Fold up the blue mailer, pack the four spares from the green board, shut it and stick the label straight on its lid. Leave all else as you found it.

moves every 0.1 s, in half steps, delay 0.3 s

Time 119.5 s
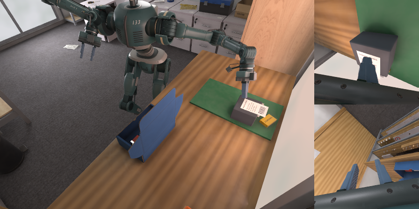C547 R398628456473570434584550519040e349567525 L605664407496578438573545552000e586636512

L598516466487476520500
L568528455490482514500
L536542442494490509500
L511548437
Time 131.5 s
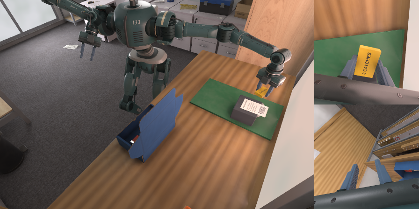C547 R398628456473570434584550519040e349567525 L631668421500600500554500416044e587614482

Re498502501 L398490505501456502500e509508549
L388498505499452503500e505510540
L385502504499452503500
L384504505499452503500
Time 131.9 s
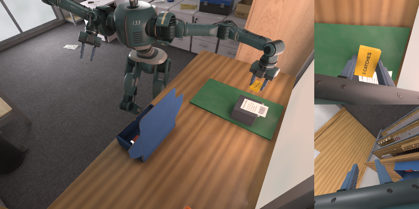C547 R398628456473570434584550519040e349567525 L618660422501600500570499429044e589614489

L382504506501450504500
L381504505501450504500
L382504504502450503500
L381502505502450503500
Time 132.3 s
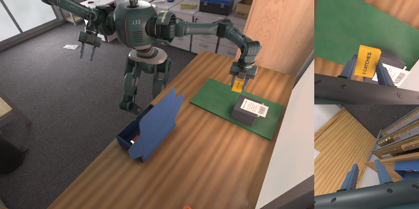C547 R398628456473570434584550519040e349567524 L594660423501600499591499458044e590616497

L384502505499450503500e496506476
L384502505499450503500
L381502505501450504500
L384502505501452504500
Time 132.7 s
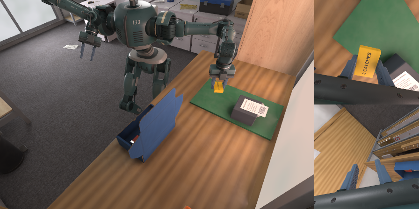C547 R398628456473570434584550519040e349567524 L569660424501600500600499494044e590615496

L385502504501452502500
L387502503501450502500
L389502495501452504500
L395504483501456504500
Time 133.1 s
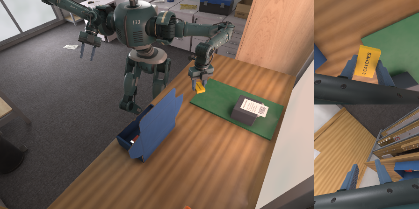C547 R398628456473570434584550519040e349567524 L544660425501600499595500530044e588615487

L400506465501462502500
L407506447501468502500
L415508427501474502500e432492408
L423508409498480501500e424490414
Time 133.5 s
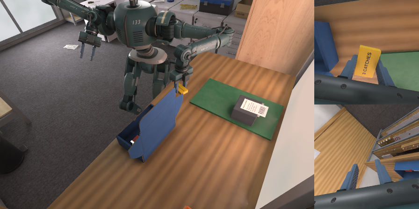C547 R398628456473570434584550519040e349567524 L521661422500600500580500560044e582613470

L425510398498484501500
L428514399498486501500
L441526414498488501500
L457542435498490501500
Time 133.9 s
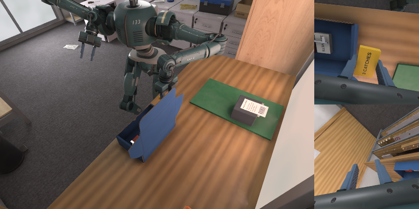C547 R398628456473570434584550519040e349567524 L503663405500600500568500573044e568611449

L477564462
L492580484
L501584494e493526497
L502578499e493520497
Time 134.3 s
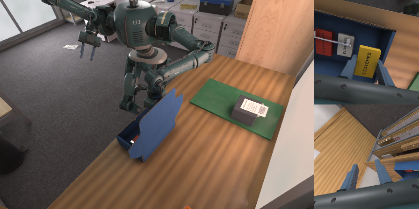C547 R398628456473570434584550519040e349567525 L491670389500600500561500579044e551613436

L503558501
L503536501500500500510
L502514499
L500504500
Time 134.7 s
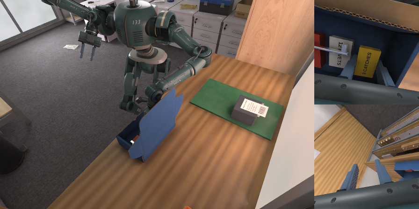C547 R398628456473570434584550519040e348567524 L490686388500600500561500579044e548619435

hold
hold
hold
L502456499500500500497
L502414499
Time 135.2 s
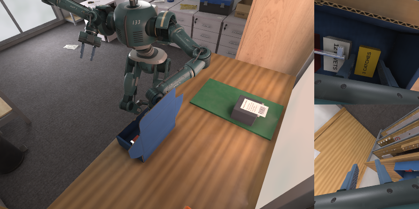C547 R398628456473570434584550519040e348567524 L491691388500600500561500579054e548620435

L503396501
L501402504500506500500
L493418512497524499500
L486434519496542501500e509474506
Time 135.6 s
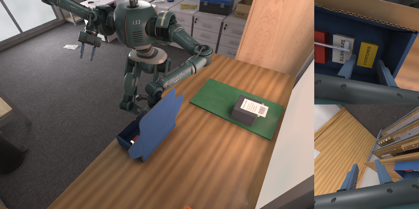C547 R398628456473570434584550519040e349567524 L491679388500600500561500579051e549617435

L480446528493558500500e509474506
L476452533490568499496
L474458534490570499500
L474462534489572498500
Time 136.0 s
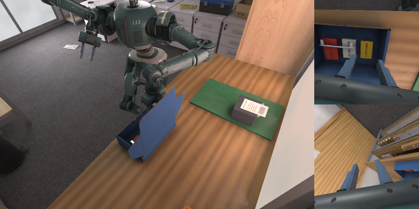C547 R398628456473570434584550519040e348567524 L489664390499600498574502568051e551611436

L474472534489570495500
L474478534489570495497
L474486534489570495500
L474494534488570493500e504492502
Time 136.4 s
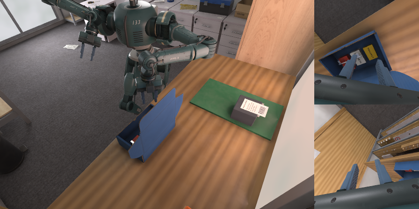C547 R398628456473570434584550519040e349567525 L483653398496599490599505515047e552608437

L474504534487570492500
L473512535487572492496
L473518535486572490500
L474522534485570488500
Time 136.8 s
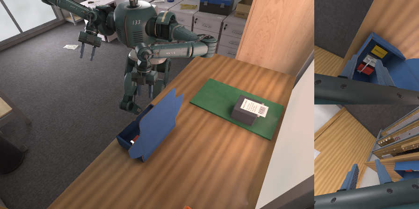C547 R398628456473570434584550519040e348567525 L478651405494599485593500463044e552607437

L474524534485570488500
L476522533487564487500e492498496
L484514520493540493500e493494497
Le497498499
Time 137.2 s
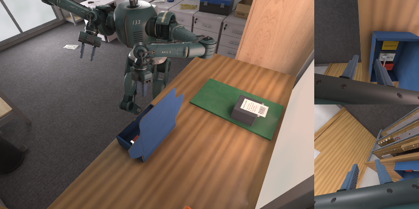C547 R398628456473570434584550519040e348567524 L472655412492597478561488422040e551608436

L500502500500502500500
hold
hold
B501498503
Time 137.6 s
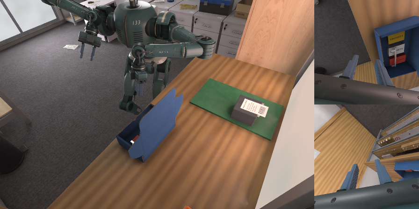C547 R398628456473570434584550519040e348567525 L469657416490597476539482410040e550608436

B502495509
L500500500 B504492515
B506489522
B508486528
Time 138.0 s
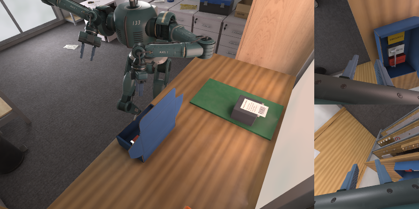C547 R398628455473570434584550519040e348568525 L470657416490597476540482410040e550608436

B509483533
B511480539
B512477545
B514474550
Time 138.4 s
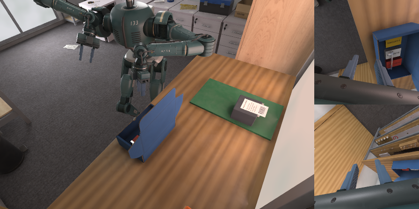C547 R398628450478570432583550525040e344568517 L473657416492597475546482413040e551608441

B515472554
B517470558
B518468562
B519466566
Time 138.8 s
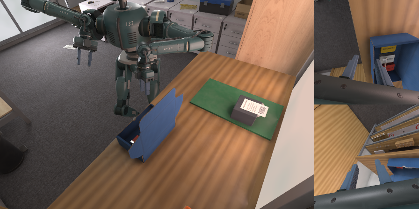C547 R399628440488570430578550537040e337568500 L478657417495597474558482420040e552608452

B520465568
B521464570
B522463573
B522463574
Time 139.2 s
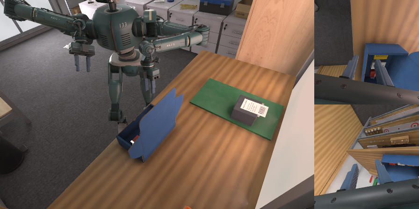C547 R402628427501570429570550551040e330568475 L484657419500597474572482433040e551608467

B522463574
B522462576
B522462575
B521462573
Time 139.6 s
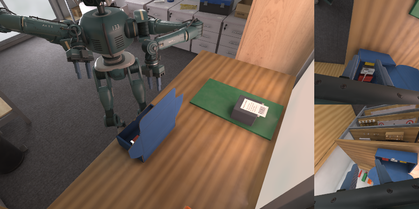C547 R410628413517570431557550565040e329568444 L491657423506597475585482450040e546608484

B521463572
B521464571
B520466568
B519467565
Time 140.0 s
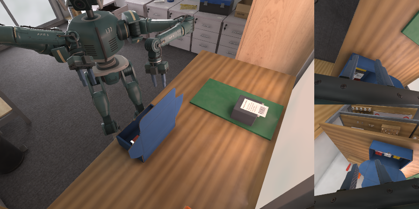C547 R420628401532570436541550576040e334568413 L497657429511597477594482470040e537608500

B518468562
B516471557
B515473554
B514475550
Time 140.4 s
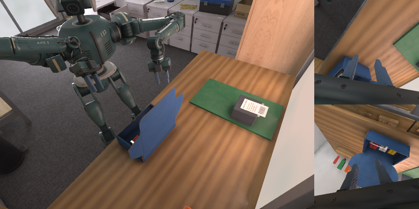C547 R432628392544570444525550583040e346568386 L502657435516597480598482490040e525608513

B512477544
B511480538
B509483533
B507486527
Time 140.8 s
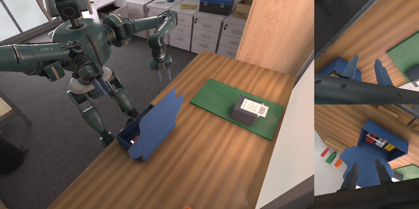C547 R442628387552570452512550586040e358568366 L504657440519597482598482505040e515608522

B505489521
B504492515
B503496509
hold
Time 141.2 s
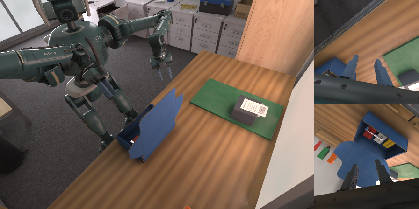C547 R448628384556570457504550586040e368568355 L505657443520597484597482514040e508608526

hold
hold
hold
hold
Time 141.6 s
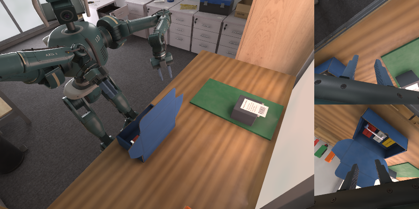C547 R450628384557570458502550587040e371568352 L506657444521597485597482517040e505608527

R517502457505486518500 L517490467492520513500
R532506414510472537497 L533478435482540524497
R539510392513464542500 L542474419477548527500
R539508395512460540500 L541474420475548524496
R540504397513458537500 L540474423469546523500
